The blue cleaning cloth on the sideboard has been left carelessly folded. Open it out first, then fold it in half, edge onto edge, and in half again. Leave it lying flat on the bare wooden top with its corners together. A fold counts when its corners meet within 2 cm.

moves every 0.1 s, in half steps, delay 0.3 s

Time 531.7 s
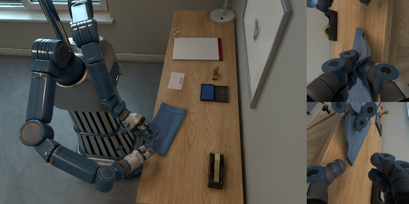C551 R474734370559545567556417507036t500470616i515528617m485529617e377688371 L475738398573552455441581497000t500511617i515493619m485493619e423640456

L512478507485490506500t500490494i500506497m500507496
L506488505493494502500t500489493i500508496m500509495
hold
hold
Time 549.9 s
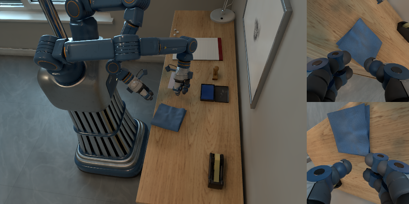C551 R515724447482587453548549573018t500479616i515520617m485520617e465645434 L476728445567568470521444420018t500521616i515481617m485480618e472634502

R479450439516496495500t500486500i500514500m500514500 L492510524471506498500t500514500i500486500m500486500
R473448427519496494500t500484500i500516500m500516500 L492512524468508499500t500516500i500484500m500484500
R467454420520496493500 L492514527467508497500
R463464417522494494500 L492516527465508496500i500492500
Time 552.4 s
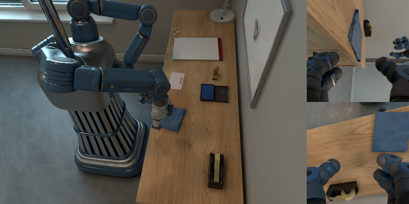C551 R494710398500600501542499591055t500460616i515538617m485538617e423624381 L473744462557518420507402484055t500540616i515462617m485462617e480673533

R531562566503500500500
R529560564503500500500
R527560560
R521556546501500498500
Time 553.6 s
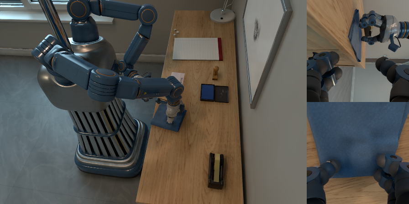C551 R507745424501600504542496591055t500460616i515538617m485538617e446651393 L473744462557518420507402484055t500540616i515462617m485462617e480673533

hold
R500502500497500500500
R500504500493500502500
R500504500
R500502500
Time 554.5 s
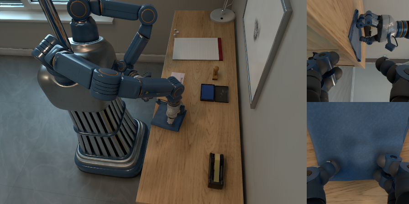C551 R507747424500600501542499591055t500460616i515538617m485538617e448651395 L473744462557518420507402484055t500540616i515462617m485462617e480673533

R514500498
R514500498
R511500498
R508500499
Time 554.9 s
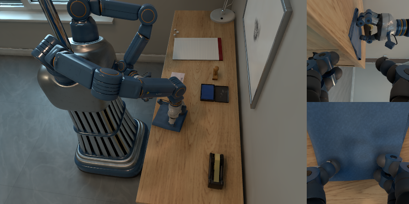C551 R509747424500600501542499591055t500460616i515538617m485538617e449652396 L473744462557518420507402484055t500540616i515462617m485462617e480673533

R506500499
hold
hold
hold
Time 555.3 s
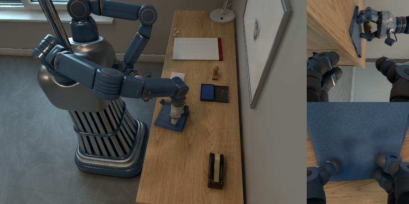C551 R511747424500600501542499591055t500460616i515538617m485538617e450653397 L473744462557518420507402484055t500540616i515462617m485462617e480673533

R500486500
R500472500
R500450500
R498434499e487464488
R492420487
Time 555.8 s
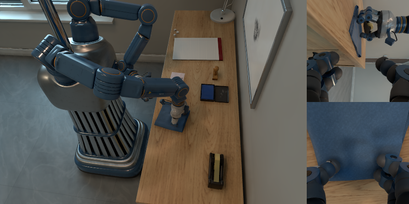C551 R512746424500600501542499591055t500460616i515538617m485538617e450652397 L473744462557518420507402484055t500540616i515462617m485462617e480673533

R482416471
R471424453
R461436438
R457444430
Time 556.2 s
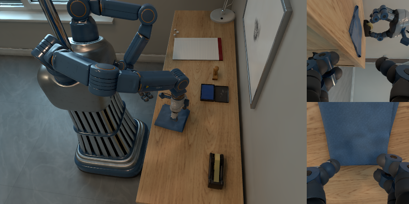C551 R511730421501600501542499591055t500460616i515538617m485538617e445640393 L473744462557518420507402484055t500540616i515462617m485462617e480673533

R456446429e439462464
R456446429
R459446431
R465454443
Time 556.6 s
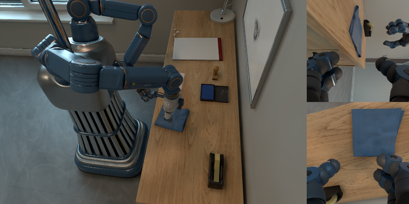C551 R502716408501600501542499591055t500460616i515538617m485538617e432630385 L473744462557518420507402484055t500540616i515462617m485462617e480673533

R474468458
R487482478
hold
hold
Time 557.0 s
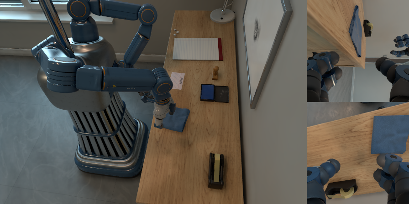C551 R494705394501600501542499591055t500460616i515538617m485538617e422623381 L473744462557518420507402484055t500540616i515462617m485462617e480673533

hold
R498500499
hold
hold
hold
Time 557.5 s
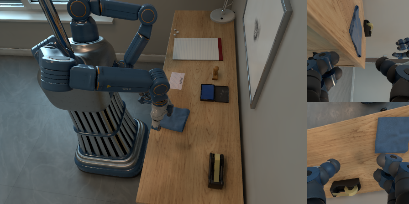C551 R493704393500600501542499591055t500460616i515538617m485538617e421622381 L473744462557518420507402484055t500540616i515462617m485462617e480673533

hold
hold
hold
hold
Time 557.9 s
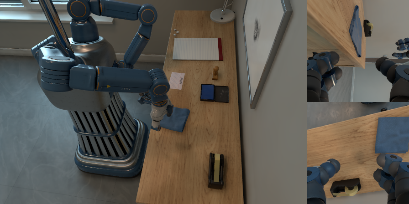C551 R493704392500600501542499591055t500460616i515538617m485538617e421622381 L473744462557518420507402484055t500540616i515462617m485462617e480673533

hold
hold
hold
hold
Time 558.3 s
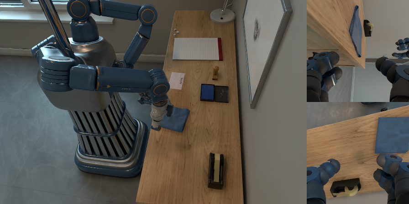C551 R493704392500600501542499591055t500460616i515538617m485538617e421622381 L473744462557518420507402484055t500540616i515462617m485462617e480673533

done
